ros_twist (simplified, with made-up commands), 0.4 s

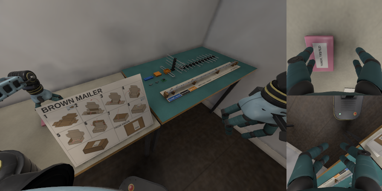R 344 -217 257, 0 0 -100, 0 100 0, 27, tips 19 -21 131, 19 22 131, -19 22 131, -19 -22 131. L 365 662 45, 0 0 -100, 76 -66 0, 104, tips 19 60 131, 19 -59 131, -19 -60 131, -19 60 131. Base. Camera 130 22 553, 67 18 -72, 25 -97 0

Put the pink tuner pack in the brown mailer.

right_twist: {linear: {x: 0.000, y: 0.000, z: 0.000}, angular: {x: 0.00, y: 0.00, z: 0.00}}
right_gripper: {position: 0.028}
right_thumb: {thumb_x: 0.000, thumb_y: 0.000, thumb_z: 0.000}
right_index: {index_x: 0.000, index_y: 0.000, index_z: 0.000}
right_middle: {middle_x: 0.000, middle_y: 0.000, middle_z: 0.000}
right_ring: {ring_x: 0.000, ring_y: 0.000, ring_z: 0.000}
left_twist: {linear: {x: -0.056, y: 0.022, z: 0.000}, angular: {x: 0.01, y: -0.01, z: 0.02}}
left_gripper: {position: 0.104}
left_thumb: {thumb_x: 0.000, thumb_y: 0.000, thumb_z: 0.000}
left_index: {index_x: 0.000, index_y: 0.000, index_z: 0.000}
left_middle: {middle_x: 0.000, middle_y: 0.000, middle_z: 0.000}
left_ring: {ring_x: 0.000, ring_y: 0.000, ring_z: 0.000}
cmd_vel: {linear: {x: 0.000, y: 0.000}, angular: {z: 0.000}}
